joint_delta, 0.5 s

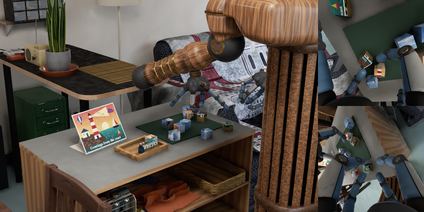R joints 90 70 -112 135 63 -49 -154, 531 -226 130, 39 51 -77, -80 -22 -55, 50, tips 0 -35 178, 35 0 179, 0 35 178, -34 0 178. L joints 24 64 -86 92 67 -88 15, 664 -34 78, -1 -13 -99, -62 78 -9, 46, tips 0 33 163, 146 0 157, 0 -33 163, -146 0 157. Torso joints 425. Base. Camera -1192 1175 857, 84 -44 -33, -47 -88 0

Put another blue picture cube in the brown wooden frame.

R497526489506482526502499t500500500i500500500m500499500r500500500 L412530490416496480465501m500501500r499500500 B500500500
